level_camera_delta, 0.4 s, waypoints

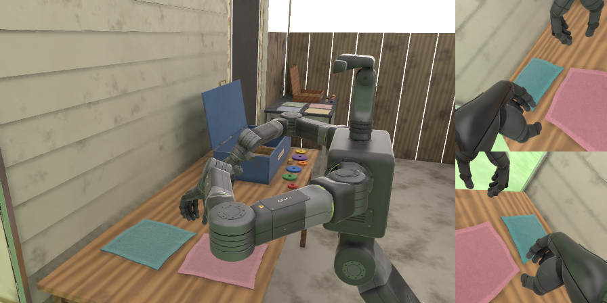R -17 571 1235, 0 100 0, -99 0 -15, 29, tips 15 25 124, 21 69 125, 4 69 125, -13 69 122, -28 71 109. L -86 571 1034, 1 100 0, 67 -1 -75, 29, tips 15 -25 125, 21 -69 125, 4 -69 125, -13 -70 121, -28 -72 110. Base. Camera 1572, 0 31 95, 100 -1 0

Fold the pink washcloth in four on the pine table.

R434637531501533498497t501502500i500498500m500499500r500500500l500499500 L438637518498460499499t500499500i500501500m500500500r500501500l500501500 B500500500
